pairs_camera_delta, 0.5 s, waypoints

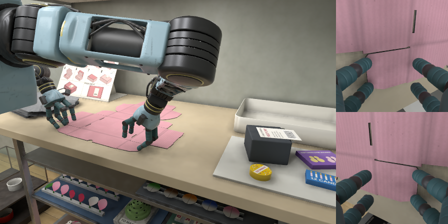R -110 91 777, -45 74 49, 77 60 -20, 50, tips 19 -33 131, 19 33 131, -19 33 131, -19 -33 131. L -416 39 921, 44 90 8, 78 -34 -52, 50, tips 18 33 131, 19 -33 131, -19 -33 131, -19 34 131. Base. Camera 1223, 1 -95 -33

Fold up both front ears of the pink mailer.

R: position x=-25 y=-53 z=-5 rotation rx=+0.1 ry=-0.8 rz=-0.3 grip=-10 thumb thumb_x=+0 thumb_y=+0 thumb_z=+0 index index_x=+0 index_y=+0 index_z=+0 middle middle_x=+0 middle_y=+1 middle_z=+1 ring ring_x=+0 ring_y=+0 ring_z=+0 | L: position x=+27 y=-44 z=-29 rotation rx=+0.0 ry=+0.1 rz=-0.2 grip=-10 thumb thumb_x=+0 thumb_y=+0 thumb_z=+0 index index_x=+0 index_y=+0 index_z=+0 middle middle_x=+0 middle_y=+1 middle_z=+1 ring ring_x=+0 ring_y=+0 ring_z=+0 | base forward=+0 left=+0 turn_left=+0.0
